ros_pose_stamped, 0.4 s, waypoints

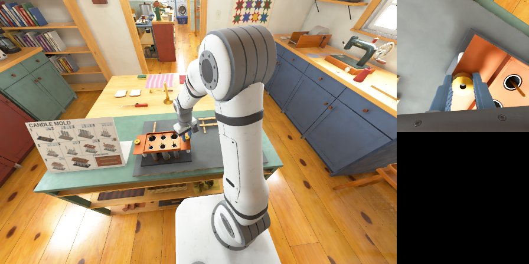R 464 148 162, 0 0 -100, -56 83 0, 27. Base. Head -7 49. Camera 1 141 739, 65 -8 -75, -12 -99 0
pose: {position: {x: 0.4641, y: 0.1480, z: 0.1619}, orientation: {x: 0.290, y: -0.957, z: 0.000, w: 0.000}}
gripper: {position: 0.0273}
base: {forward: 0.0000, left: 0.0000, turn_left: 0.000}
head: {pan: -0.122, tilt: 0.855}

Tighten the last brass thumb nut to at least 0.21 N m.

pose: {position: {x: 0.4643, y: 0.1480, z: 0.1617}, orientation: {x: 0.281, y: -0.960, z: 0.000, w: 0.001}}
gripper: {position: 0.0423}
base: {forward: 0.0001, left: 0.0000, turn_left: 0.000}
head: {pan: -0.120, tilt: 0.855}
